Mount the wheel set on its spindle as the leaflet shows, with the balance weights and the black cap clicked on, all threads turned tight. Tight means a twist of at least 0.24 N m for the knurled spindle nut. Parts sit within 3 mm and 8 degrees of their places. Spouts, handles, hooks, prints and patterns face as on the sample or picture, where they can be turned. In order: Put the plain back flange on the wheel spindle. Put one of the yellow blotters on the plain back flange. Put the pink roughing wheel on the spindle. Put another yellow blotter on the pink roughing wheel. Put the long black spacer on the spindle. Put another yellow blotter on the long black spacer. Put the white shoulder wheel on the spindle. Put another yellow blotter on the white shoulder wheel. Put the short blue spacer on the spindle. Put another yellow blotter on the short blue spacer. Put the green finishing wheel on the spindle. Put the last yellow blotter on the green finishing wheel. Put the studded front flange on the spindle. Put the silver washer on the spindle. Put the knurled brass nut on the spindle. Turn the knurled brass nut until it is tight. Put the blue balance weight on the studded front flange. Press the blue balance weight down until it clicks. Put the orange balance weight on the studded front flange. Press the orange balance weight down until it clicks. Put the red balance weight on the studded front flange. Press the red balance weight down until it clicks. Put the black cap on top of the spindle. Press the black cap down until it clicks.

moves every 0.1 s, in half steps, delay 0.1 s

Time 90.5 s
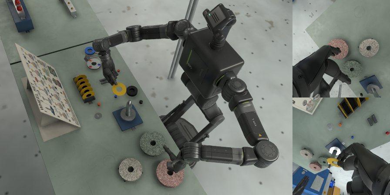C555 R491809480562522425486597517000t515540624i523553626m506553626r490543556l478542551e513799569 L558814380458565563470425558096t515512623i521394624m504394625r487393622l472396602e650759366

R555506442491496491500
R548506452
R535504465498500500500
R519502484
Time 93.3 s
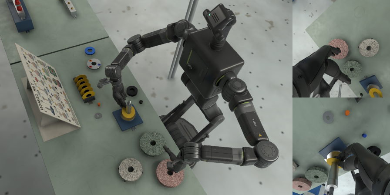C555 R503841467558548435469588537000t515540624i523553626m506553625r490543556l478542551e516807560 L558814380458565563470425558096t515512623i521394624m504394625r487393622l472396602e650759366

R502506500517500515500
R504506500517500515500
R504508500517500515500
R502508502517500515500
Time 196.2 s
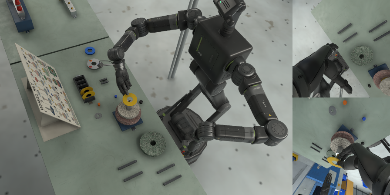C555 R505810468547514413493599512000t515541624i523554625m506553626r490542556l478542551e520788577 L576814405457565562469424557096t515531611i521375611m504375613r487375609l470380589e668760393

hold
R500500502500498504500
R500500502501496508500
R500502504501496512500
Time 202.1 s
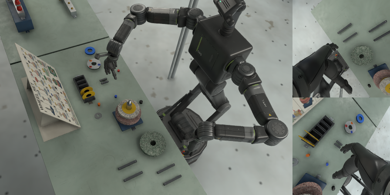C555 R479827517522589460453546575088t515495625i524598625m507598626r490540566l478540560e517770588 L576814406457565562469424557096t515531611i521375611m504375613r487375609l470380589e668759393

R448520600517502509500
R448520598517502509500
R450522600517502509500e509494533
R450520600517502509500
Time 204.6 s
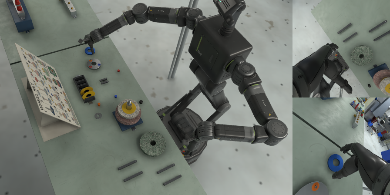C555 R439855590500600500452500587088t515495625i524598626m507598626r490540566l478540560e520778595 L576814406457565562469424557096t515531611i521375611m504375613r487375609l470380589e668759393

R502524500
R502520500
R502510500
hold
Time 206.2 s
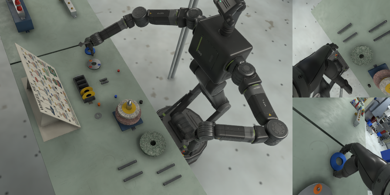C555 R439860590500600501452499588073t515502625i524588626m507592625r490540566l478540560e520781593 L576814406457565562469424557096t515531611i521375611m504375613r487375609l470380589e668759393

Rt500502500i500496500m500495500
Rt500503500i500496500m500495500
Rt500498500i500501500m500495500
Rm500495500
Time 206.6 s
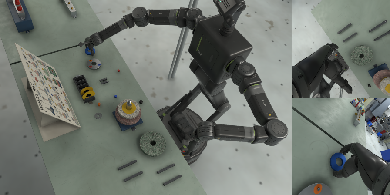C555 R439860590500600500452500588069t515503625i524586626m507587625r490540566l478540560e520781593 L576814406457565562469424557096t515531611i521375611m504375613r487375609l470380589e668759393

Rm500495500
Rt500498500m500495500
Rm500495500
Rt500498500m500495500
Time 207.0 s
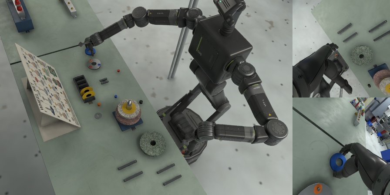C555 R439860590500600500452500588071t515499625i524587626m507583625r490540566l478540560e520781593 L576814406457565562469424557096t515531611i521375611m504375613r487375609l470380589e668759393

Rm500495500
Rt500502500i500499500m500499500
Rt501508501i500496500m500498500r500500498l501500498
Rt501513501i499494500m500495499r500500497
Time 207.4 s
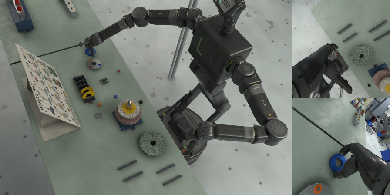C555 R439860590500600500452500588069t515500625i524586626m507582625r490540566l479540559e520781593 L576814406457565562469424557096t515531611i521375611m504375613r487375609l470380589e668759393

Rt500512501l501500497
Rt500512500i500496500m500492499r500500497
Ri500496500r500500497l500500498
Rm500491499r500500497l500500498
Rr500500497l500500498
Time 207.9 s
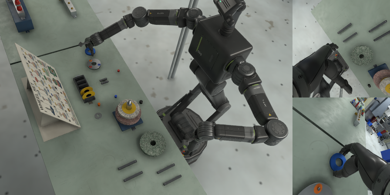C555 R439860590500600500452500588066t515502625i524583626m507582625r490540561l479540556e520781593 L576814406457565562469424557096t515531611i521375611m504375613r487375609l470380589e668759393

Rt499511501r500500497l500501498
R502496500
R502478500r500501498l500501498
R502456498498498500500
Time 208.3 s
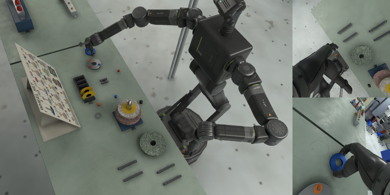C555 R439860590500600500452500588066t515502625i524583626m507582625r490540558l479541553e520780593 L576814406457565562469424557096t515531611i521375611m504375613r487375609l470380589e668759393

R509434487500496500500e503458536
R519426467500490500500t499512500r499501499l500501499e503454538
R535436439500484500500e505462535
R547450416500478500500e506474527
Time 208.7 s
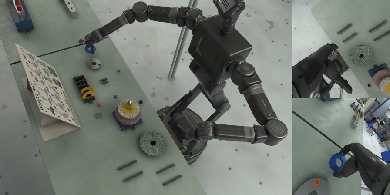C555 R441848585500600500448500586066t515502625i524583626m507582625r490542557l478542552e521773601 L576814406457565562469424557096t515531611i521375611m504375613r487375609l470380589e668759393

R554460400500474500500t500512500r500501499l500500499e503478516
R556462400500474500500 Le500496498
R556460400500474500500
R554460402498474500500
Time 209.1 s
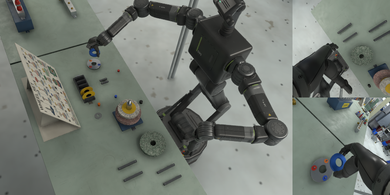C555 R452840567499600501435499576065t514502625i524583626m507582625r490542556l478542551e521769603 L576814406457565562469424557096t515531611i521375611m504375613r487375609l470380589e668759393

R554462400498474498500
R556462402500474498500
R556462400500474500500
R554460400500474500500e485488463
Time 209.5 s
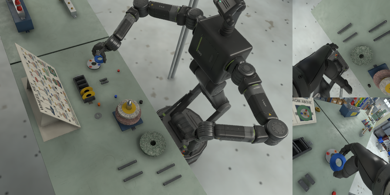C555 R462833547500600500422499563065t514502625i524583626m507582625r490542556l478542551e519768598 L576814406457565562469424557096t515531611i521375611m504375613r487375609l470380589e668759393

R554460400498474500500e484484457
R556460402500474498500e484484453
R556462402500474500500e486490451
R556462402500474500500e486492445
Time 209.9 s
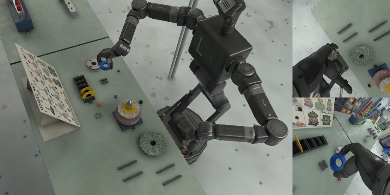C555 R473825527499600500412499548065t514502625i524583626m507582625r490542556l478542551e516765589 L576814406457565562469424557096t515531611i521375611m504375613r487375609l470380589e668759393

R554462402498474500500e487488437
R556460402498474498500e489486437
R556458402500474500500e491486433
R556460404500474500500e494484425
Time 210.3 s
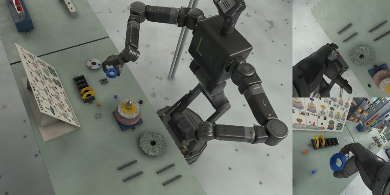C555 R484818507499600500405500532065t514502625i524583626m507582625r490542556l478542551e514763577 L576814406457565562469424557096t515531611i521375611m504375613r487375609l470380589e668759393

R554462402500472500500e498484424
R554462404500474500500e500484424 Le500502502
R554462402498474500500e504480422
R554472408500476500500 Le500504498
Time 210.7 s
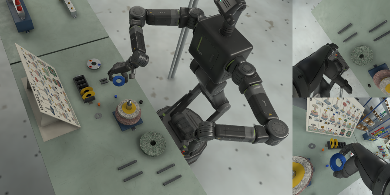C555 R495811488499600500401499514065t514502625i524583626m507582625r490542556l478542551e514760561 L576814405457565562469424557096t515531611i521375611m504375613r487375609l470380589e668759393

R549472414498482500500
R545484419498488500500
R540502431
R535506441t501512501m499491498r500501500
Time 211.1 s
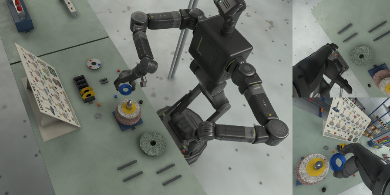C555 R504807470499600500400499503065t514502625i524583626m507582625r490542556l478542551e517758547 L576814405457565562469424557096t515531611i521375611m504375613r487375609l470380589e668758393

R528506452
R523506464
R514502481
R506500495
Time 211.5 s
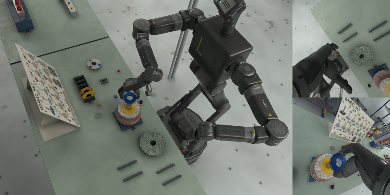C555 R509809460499600500400499503065t515502625i524583626m506581625r490543556l478542551e520760538 L576814405457565562469424557096t515531611i521375611m504375613r487375609l470380589e668758393

hold
R502498504500498500500
hold
hold
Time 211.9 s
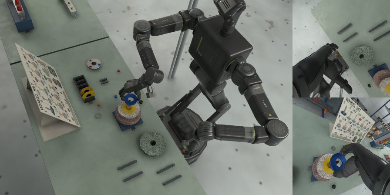C555 R510809460499600500400499502065t515502625i524583626m506581625r490543556l478542551e520760538 L576814406457565562469424557096t515531611i521375611m504375613r487375609l470380589e668758393

R496512504
R492526505500500502500
R492542505
R496542504t499512500
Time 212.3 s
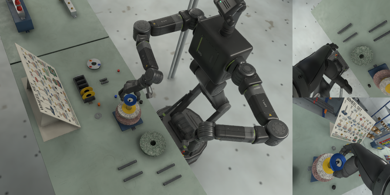C555 R509813460499600500400499502065t515502625i524583626m506581625r490543556l478542551e520762539 L576814405457565562469424557096t515531611i521375611m504375613r487375609l470380589e668758393

R502538504
R502528502500500500500
R502526502e502506496
R502532502
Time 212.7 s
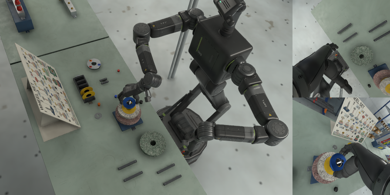C555 R508820460499600500400499502065t515502625i524583626m506581625r490543556l478542551e521766538 L576814405457565562469424557096t515531611i521375611m504375613r487375609l470380589e668758393

R502538504
R502544504
R500536504
R500524502
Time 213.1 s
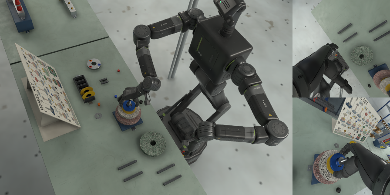C555 R508828460499600500400499502065t515502625i524583626m506581625r490543556l478542551e521770538 L576814405457565562469424557096t515531611i521375611m504375613r487375609l470380589e668758393

R500508502
hold
R502500504
hold
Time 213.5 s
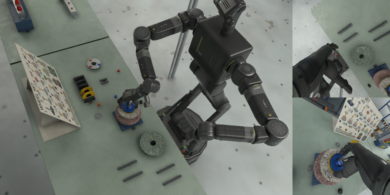C555 R508831460499600500400499502066t514501625i524582626m506581625r490543556l478542551e522771538 L576814405457565562469424557096t515531611i521375611m504375613r487375609l470380589e668758393

hold
Rt499506501i500499500m500496500
Rt500499500i500499500m500499500
Ri500501500m500501500
Rt500499500i500502500m500502500
Rt500499500i500503500m500503500
Rt500498500i500504500m500504500
Rt500492500i500513500m500515500r500498503l500499503
Ri500513500m500515500r500499503
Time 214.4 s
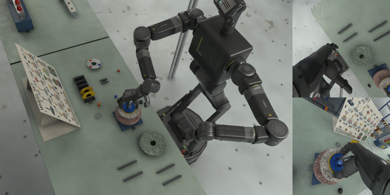C555 R508831461499600500400499502078t515496624i524590626m506588625r490543557l478541551e521771538 L576814405457565562469424557096t515531611i521375611m504375613r487375609l470380589e668758393

Rt500497500m500510500r500498506l501498506
R502496502t500502500r500499504l501499504
R502492504t500504500l500500503
R502486506r500500502l500500502
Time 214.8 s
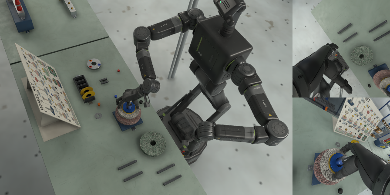C555 R509831461499600500400499502089t515494624i524598626m506598625r490541562l478540557e521771538 L576814405457565562469424557096t515531611i521375611m504375613r487375609l470380589e668758393

R501476516r500500502
R502464528r500500502
R501454542r500500502l501500501
R502448554
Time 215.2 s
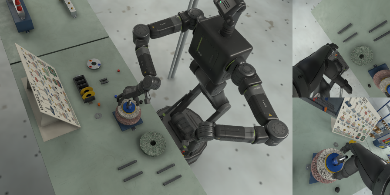C555 R509825465499600500400499502088t515495624i524598626m506598625r490541565l478540558e519768543 L576814405457565562469424557096t515531611i521375611m504375613r487375609l470380589e668758393

R501454556e482468545
R502462548r500499501l500499501e487474537
R501476532
R501488514
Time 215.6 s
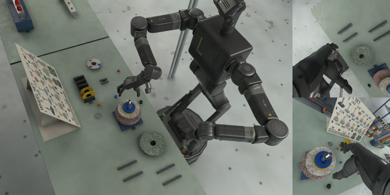C555 R509817474499600500400499502088t515495624i524598626m506598625r490540566l479539560e516763551 L576814406457565562469424557096t515531611i521375611m504375613r487375609l470380589e668758393

hold
hold
hold
R487500511498506502500t500504500i500498500m500497500
